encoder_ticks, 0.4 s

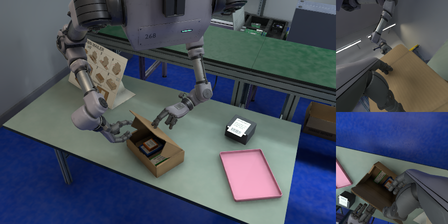R joints -55 13 127 48 -83 70, 17 -151 245, -33 92 -21, 7 -20 -98, 42, tips 15 17 125, 23 75 126, 5 75 126, -11 40 66, -27 38 59. L joints -55 -1 95 93 -65 -138, -44 22 156, 19 -56 -81, -27 76 -59, 96, tips 15 12 123, 26 -106 124, 5 -106 125, -11 -40 66, -27 -38 59. Torso joints 749. Base. Camera 918 -307 1112, -71 26 -65, 33 94 1
1423,2196,3493,2592,1101,2839,42,15,17,125,23,75,126,5,75,126,-11,40,66,-27,38,59,1425,2040,3127,3104,1308,481,96,15,12,123,26,-106,124,5,-106,125,-11,-40,66,-27,-38,59,749,0,0,2048

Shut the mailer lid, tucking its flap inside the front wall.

1432,2163,3479,2568,1090,2820,36,15,20,125,23,73,125,5,73,126,-11,39,66,-27,38,60,1441,2018,3103,3086,1315,472,96,15,12,123,26,-106,125,5,-106,125,-12,-40,65,-27,-38,59,749,0,0,2048
